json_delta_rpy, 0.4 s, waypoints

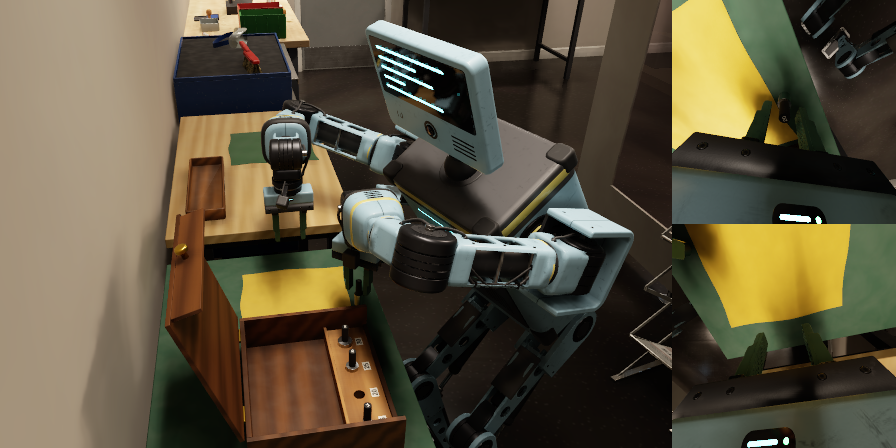R 410 -276 118, -1 0 -100, 94 -35 0, 49. L 333 -92 53, -1 -1 -100, -50 87 0, 34. Base. Camera 932 839 871, -43 -74 -51, -86 50 0

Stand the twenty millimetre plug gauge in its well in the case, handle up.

{"right": {"position": {"x": -0.2, "y": 0.0, "z": 0.0}}, "left": {"position": {"x": 0.0, "y": 0.4, "z": -2.7}, "grip": 0.00}, "base": {"forward": 0.0, "left": 0.1, "turn_left": 0.0}}
